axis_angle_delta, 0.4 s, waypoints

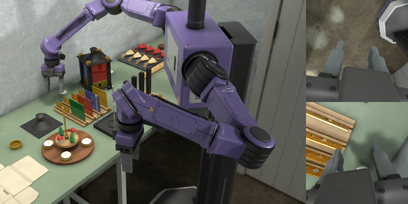R 610 -303 86, 3 13 -99, 97 -25 0, 55. L 330 430 271, 0 0 -100, -43 -90 0, 46. Base. Camera 400 1203 986, -14 -82 -55, -99 15 2

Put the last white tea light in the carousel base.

right position: -2.8 -8.5 -2.9; rotation: -0.80 0.24 -0.55 9.2
left position: 0.0 0.0 0.0
base: 0.0 0.0 0.0
